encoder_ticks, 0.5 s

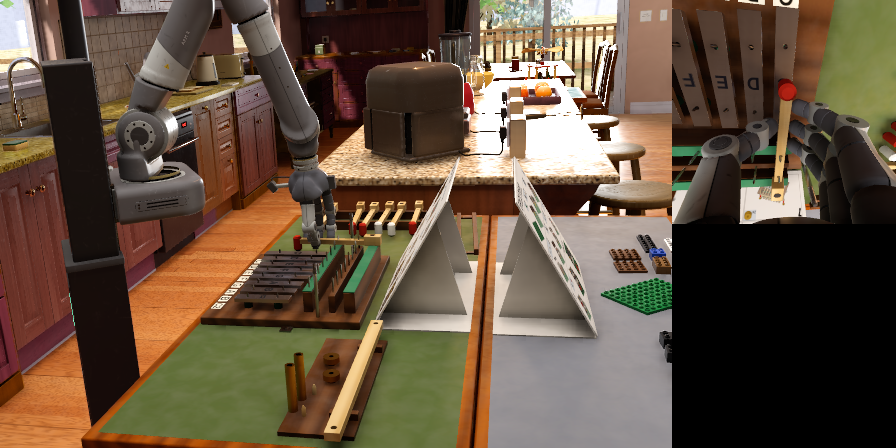R joints 24 22 9 138 -3 17 -79, 423 -85 86, 10 4 -99, 54 84 8, 14, tips 0 -20 176, 30 18 178, 0 17 179, -30 16 178. Torso joints 788. Base. Camera -164 -1785 627, 34 90 -27, 93 -37 -6
2322,2299,2148,3624,2014,2245,1153,14,0,-20,176,30,18,178,0,17,179,-30,16,178,788,0,0,2048

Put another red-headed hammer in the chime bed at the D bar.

2323,2296,2149,3622,2013,2250,1151,20,0,-22,176,30,21,178,0,21,179,-30,20,178,788,0,0,2048
